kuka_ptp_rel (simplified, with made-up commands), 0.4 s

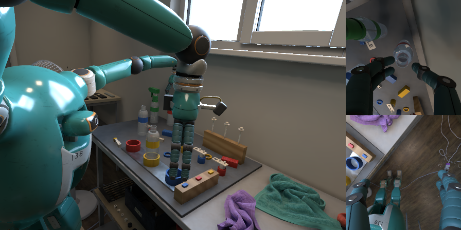R joints 150 55 -137 90 -38 72 -58, 478 -200 285, 0 0 -100, 0 -100 0, 126, tips 0 -75 146, 12 74 147, -12 74 147. L joints 94 86 -91 30 -72 97 -13, 409 704 207, -3 -2 -100, 92 39 -3, 32, tips 0 25 146, 12 -24 147, -12 -25 147. Torso joints 476. Base. Camera 470 -616 510, -4 95 -31, 99 7 8

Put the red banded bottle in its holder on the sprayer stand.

L: PTP_REL {A1 -3.31, A2 1.09, A3 0.49, A4 3.12, A5 1.70, A6 -2.91, A7 1.17}
L: GRIP(29.4)
L: SET_thumb({thumb_x 0.0, thumb_y 1.2, thumb_z -0.3})
L: SET_index({index_x 0.0, index_y 0.6, index_z 0.0})
L: SET_middle({middle_x 0.0, middle_y 0.6, middle_z 0.0})
